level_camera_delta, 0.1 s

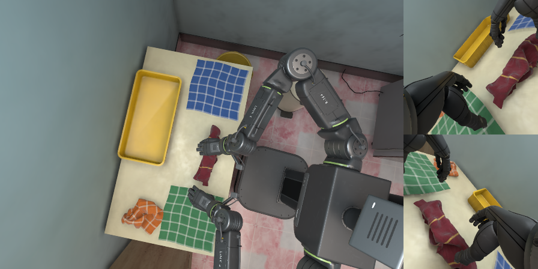R 35 903 4, -1 100 -1, -100 -1 -8, 66, tips 13 0 104, 18 79 106, 4 78 105, -11 79 103, -23 77 91. L 3 903 -162, 0 100 0, 89 0 -46, 66, tips 13 0 104, 18 -79 105, 3 -79 105, -11 -79 102, -24 -80 90. Base. Camera 995, 0 100 8, 100 0 0

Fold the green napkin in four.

R499500499500500500501t500500500i500500500m500500500r500500500l499503498 L500500499500500500501t500500500m500500500r500500500l500500500 B498553500
